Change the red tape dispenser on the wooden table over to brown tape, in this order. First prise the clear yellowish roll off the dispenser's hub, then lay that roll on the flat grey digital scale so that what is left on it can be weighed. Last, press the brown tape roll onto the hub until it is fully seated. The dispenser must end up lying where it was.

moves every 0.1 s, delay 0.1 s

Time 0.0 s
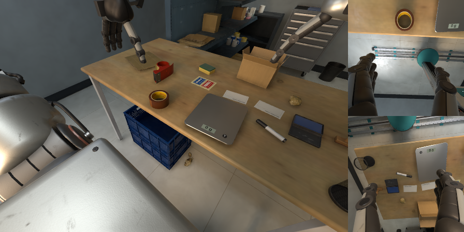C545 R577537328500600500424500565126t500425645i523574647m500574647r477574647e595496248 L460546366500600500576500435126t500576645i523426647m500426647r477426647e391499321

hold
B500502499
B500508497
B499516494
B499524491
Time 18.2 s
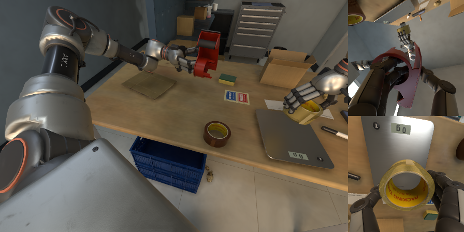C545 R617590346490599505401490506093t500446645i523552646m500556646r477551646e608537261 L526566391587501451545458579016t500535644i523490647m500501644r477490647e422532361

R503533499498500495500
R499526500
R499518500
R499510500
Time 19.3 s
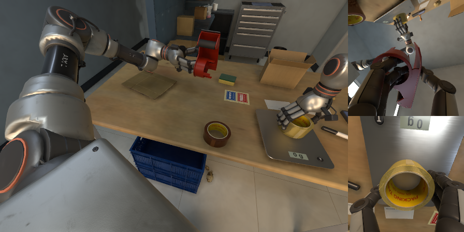C545 R620608345500600500400500507093t500446645i523552646m500556646r477551646e608544262 L526566391587501451545458579016t500535644i523490647m500501644r477490647e422532361

hold
hold
R500501499
R500503499
R500505500
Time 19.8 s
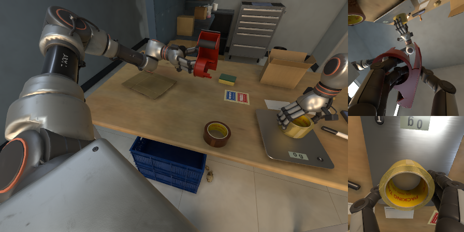C545 R620608345500600500400500507093t500446645i523552646m500556646r477551646e608544262 L526566391587501451545458579016t500535644i523490647m500501644r477490647e422532361

R500505500
R500505500
R500505500
R499505499
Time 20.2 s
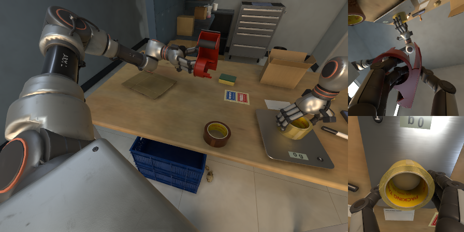C545 R620610345500600500400500507093t500446645i523552646m500556646r477551646e608545263 L526566391587501451545458579016t500535644i523490647m500501644r477490647e422532361

R499506499
R500500500
hold
hold
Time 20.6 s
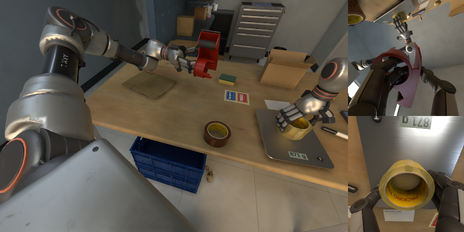C545 R620610345500600500400500507093t500446645i523552646m500556646r477551646e608545263 L526566391587501451545458579016t500535644i523490647m500501644r477490647e422532361

hold
hold
hold
Rt500528498i500483500m500483501r500484500
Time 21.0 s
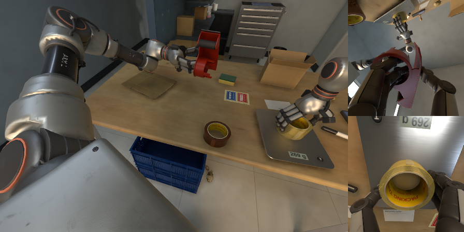C545 R620610345500600500400500507093t500446645i523552646m500556646r477551646e608545263 L526566391587501451545458579016t500535644i523490647m500501644r477490647e422532361

Rt500505500i500497500m500497500r500497500
Rt500499500i500501500m500501500r500501500
Rt500499500i500501500m500501500r500501500
Rt500499500i500502500m500502500r500502500
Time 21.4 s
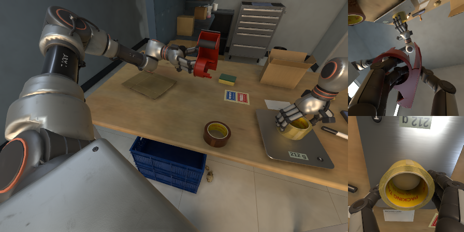C545 R620610345500600500400500507096t500444644i523553646m500558646r477552646e608545263 L526566391587501451545458579016t500535644i523490647m500501644r477490647e422532361

Rt500498500i500502500m500502500r500502500
Rt500496500i500504500m500504500r500505500
Rm500503500
Rt500499500i500502500m500500501r500503500
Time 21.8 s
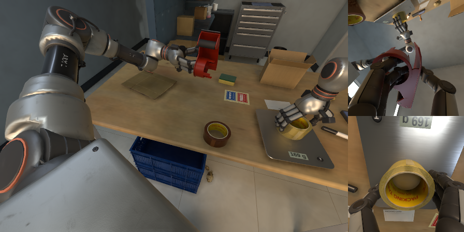C545 R620610345500600500400500507101t500442645i523556646m500560646r477555646e608545263 L526566391587501451545458579016t500535644i523490647m500501644r477490647e422532361

Rm500497500
R500496500t500497500i500504500m500501500r500504500
R500488500t500491500i500509500m500507500r500509500
R500479500t500489500i500510500m500509500r500511500
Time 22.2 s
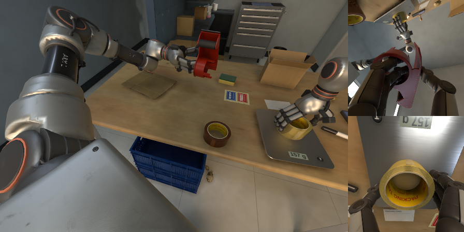C545 R620610345500600500400500507102t500440645i523559646m500560647r477558647e608545263 L526566391587501451545458579016t500535644i523490647m500501644r477490647e422532361

R500471500
R494466499
R480466498
R467471497
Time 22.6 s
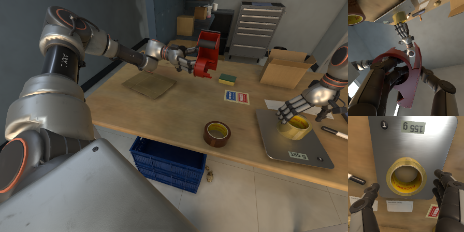C545 R619598345500600500400500507121t500430644i523569646m500569646r477569646e608539262 L526566391587501451545458579016t500535644i523490647m500501644r477490647e422532361

R456480497 Lt500461485i500524487r500528484
R450488497
R448494497
R447497496
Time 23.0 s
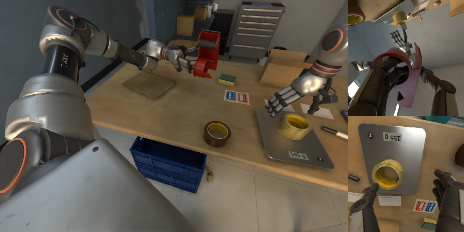C545 R601588344501600501400501507122t500429644i523569646m500569646r477569646e607529260 L526566391587501451545458579016t500535644i523490647m500501644r477491647e422532361

R447499496
R447501496
R447502497
R447503497
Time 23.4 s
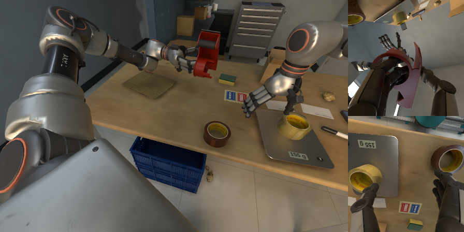C545 R577588342501600500400501507122t500429644i523569646m500569646r477569646e602525263 L526566391587501451545458579016t500535644i523490647m500501644r477491647e422532361

R448505496
R449508496
R451511496e477498512
R459516497
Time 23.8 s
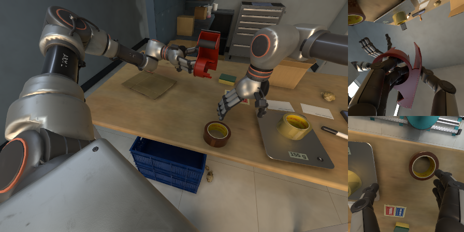C545 R554590340501600500400501507122t500429644i523569646m500569646r477569646e593524268 L526566391587501451545458579016t500535644i523490647m500501644r477491647e422532361

R475523498
R488526499
R496523500
R500516500
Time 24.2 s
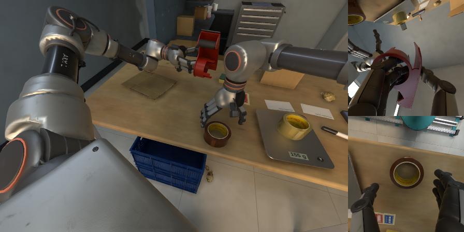C545 R541600339501600500400501507122t500429644i523569646m500569646r477569646e587527272 L526566391587501451545458579016t500535644i523490647m500501644r477491647e422532361

R501508500
R500502500
hold
hold
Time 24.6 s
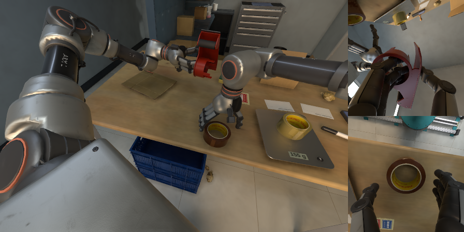C545 R541604340500600500400500507122t500429644i523569646m500569646r477569646e587529272 L526566391587501451545458579016t500535644i523490647m500501644r477491647e422532361

R501505499
R502511498
R501515498
R500517499t500504500i500496500m500497500r500497500
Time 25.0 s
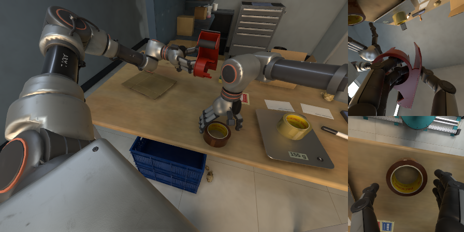C545 R541606339500600500400500507122t500429644i523569646m500569646r477569646e588530272 L526566391587501451545458579016t500535644i523490647m500501644r477491647e422532361

R500517500t500506500i500494500m500495500r500495500
R500515500i500494500m500495500r500495500
R500512499t500504500i500494500m500495500r500495500
R500508499i500494500m500495500r500495500
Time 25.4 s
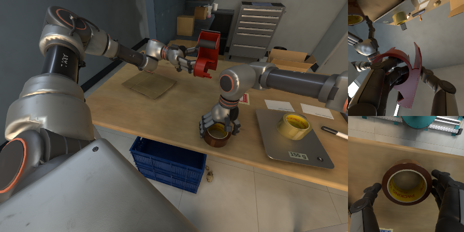C545 R541614339500600500400500507112t500434645i523562646m500564647r477564647e588534273 L526566391587501451545458579016t500535644i523490647m500501644r477491647e422532361

R500504500t500502500i500494500m500495500r500495500
Rt500503500i500494500m500495500r500495500
Rt500504500i500494500m500501500r500495500
Rt500504500i500494500r500495500
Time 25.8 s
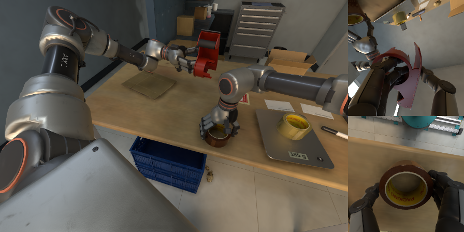C545 R541616339500600500400500507104t500437645i523555646m500559646r477558647e588536274 L526566391587501451545458579016t500535644i523490647m500501644r477491647e422532361

Rt500504500i500494500m500502500r500495500
Rt500499500i500499500r500495500
Rr500495500
Rt500510502i500494501m500495501
Rt500529501i500485501m500486502r500489501
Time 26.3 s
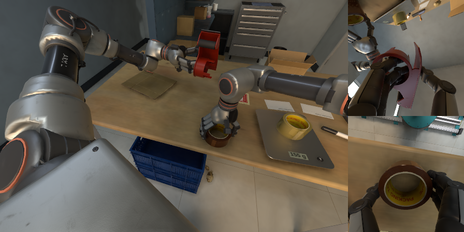C545 R541616339500600500400500507105t500438645i523553646m500561647r477553646e588535273 L526566391587501451545458579016t500535644i523490647m500501644r477491647e422532361

Rt500545496i500477499m500477501r500480500
Rt500547493i500473498m500477500r500475499
Rt500546493i500472498m500475500r500473499
Ri500471498
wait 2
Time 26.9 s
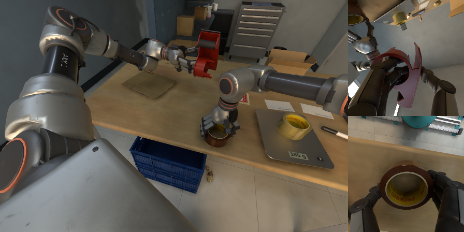C545 R541616339500600500400500507097t500443645i523553646m500558647r477554646e588536274 L526566391587501451545458579016t500535644i523490647m500501644r477491647e422532361

hold
hold
R500501500
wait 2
R500488500
R500475500500500501500
R501466500504500506500
R503463500507500512500
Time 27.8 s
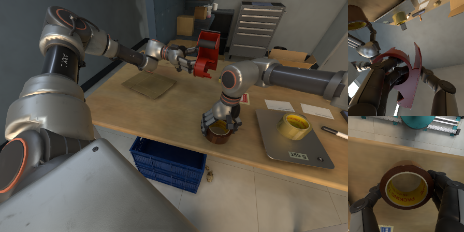C545 R541609339498600501400498506097t500443645i523553646m500558647r477554646e589533272 L526566391587501451545458579016t500535644i523490647m500501644r477491647e422532361

R507465503510500518500
R510471506513500522500
R513476510514501524500
R514478512514501525500
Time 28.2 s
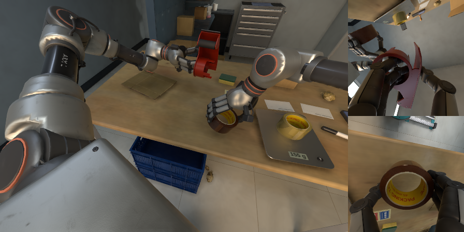C545 R544594341470594518405469504097t500443645i523553646m500558647r477554646e604532263 L526566391587501451545458579016t500535644i523490647m500501644r477491647e422532361

R514481514514500525500
R515483515514500525500
R517484517514501525500
R517485517514501525500
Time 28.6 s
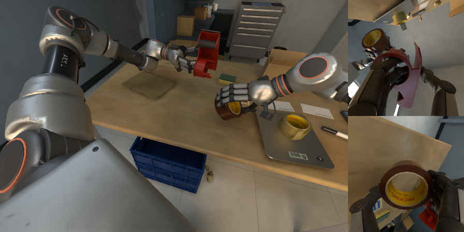C545 R549586347442574534420440495097t500443645i523553646m500558647r477554646e619548253 L526566391587501451545458579016t500535644i523490647m500501644r477491647e422532361

R516486518514500525500
R514487519514500525500
R510487521514501525500
R505487523514501525500
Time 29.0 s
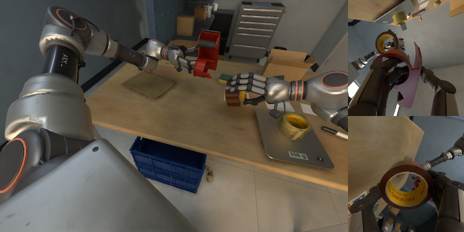C545 R556579355421540546447417481097t500443645i523553646m500558647r477554646e621570249 L526566391587501451545458579016t500535644i523490647m500501644r477491647e422532361

R496489524514500524500
R487490525513500522500
R477493523509501516500
R471496519505501510500
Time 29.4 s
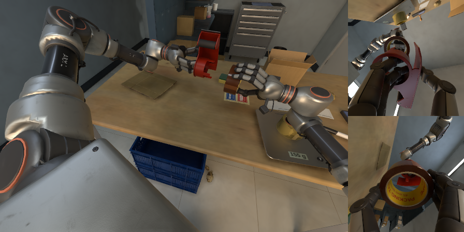C545 R554572367414497550481410462097t500443645i523553646m500558647r477554646e608588254 L526566391587501451545458579016t500535644i523490647m500501644r477491647e422532361

R473497514
R480497510
R489498506
hold
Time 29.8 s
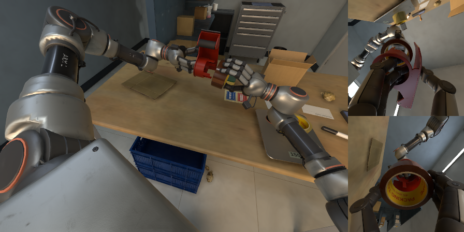C545 R545571373414490551486410459097t500443645i523553646m500558647r477554646e598591261 L526566391587501451545458579016t500535644i523490647m500501644r477491647e422532361

hold
Li500525486r500528483
hold
R497499500501500500500
R495499501502500500500
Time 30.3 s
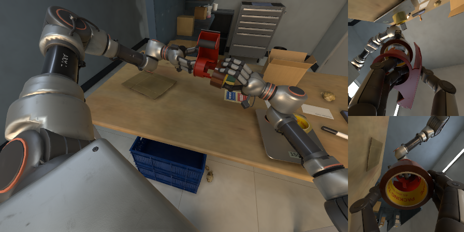C545 R544571373414490551486410459097t500443645i523553646m500558647r477554646e597591261 L526566391587501451545458579016t500535644i523490647m500501644r477491647e422532361

R494500502
R495500502
R496499502
R496499502
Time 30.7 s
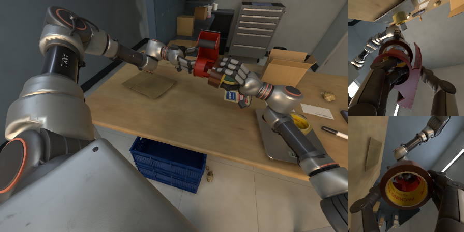C545 R542571374414490550486411458097t500443645i523553646m500558647r477554646e596592262 L526566391587501451545458579016t500535644i523490647m500501644r477491647e422532361

R498498503
R500497503
R501495502
R501495502500499499500
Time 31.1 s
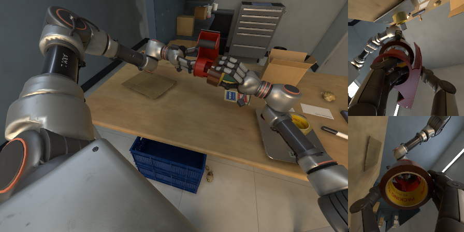C545 R541571375414490550486411458097t500443645i523553646m500558647r477554646e595591263 L526566391587501451545458579016t500535644i523490647m500501644r477491647e422532361

R501495502499499498500
R500495501498499496500
R499495500498498496500
R499496501499496497500
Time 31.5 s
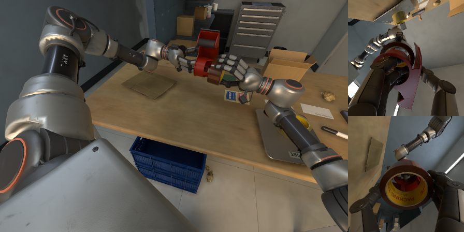C545 R541569376413495549483410459097t500443645i523553646m500558647r477553647e595587265 L526566391587501452544458579016t500535644i523490647m500502644r477491647e422532361

R499498503499496497500
R499500504499497498500
R499500503
R498499502
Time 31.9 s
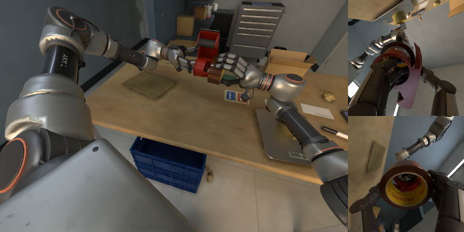C545 R541569377410499544482410460097t500443645i523553646m500558647r477553647e593582268 L526566391588501452544458579016t500535644i523490647m500502644r477491647e422533361

R496499501
R495500501
R495501502500501501500
R494501502
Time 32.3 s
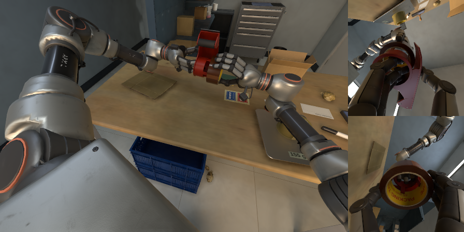C545 R539569377410499544482410460097t500443645i523553646m500558647r477553647e592582268 L526566391588501452544458579016t500535644i523490647m500502644r477491647e422532361

R494501502
R494501502
R494501502
R493500503
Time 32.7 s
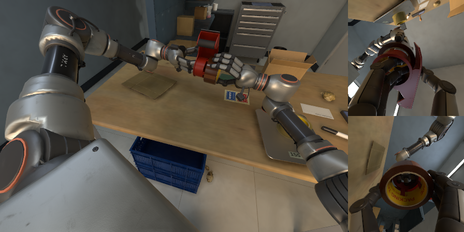C545 R537569378411498545482410460097t500443645i523553646m500558647r477553647e591582269 L526566391587501452544458579016t500535644i523490647m500502644r477491647e422532361

R493500503
R494500503
R495500502
hold
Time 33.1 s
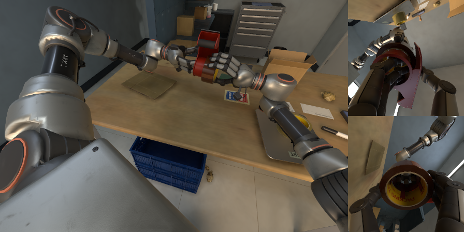C545 R535569379411498545482410460097t500443645i523553646m500558647r477553647e589582270 L526566391588501452544458579016t500535644i523491646m500502644r477491647e422532361

hold
hold
R493499503500500500500
R486499506
R484499507
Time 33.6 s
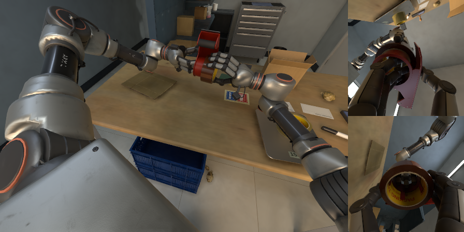C545 R534569380411498545482410460097t500443645i523553646m500558647r477553647e588582271 L526566391588501452544458579016t500535644i523491646m500502644r477491647e421532361

R485499507
R487499506
R488499505
R488499505
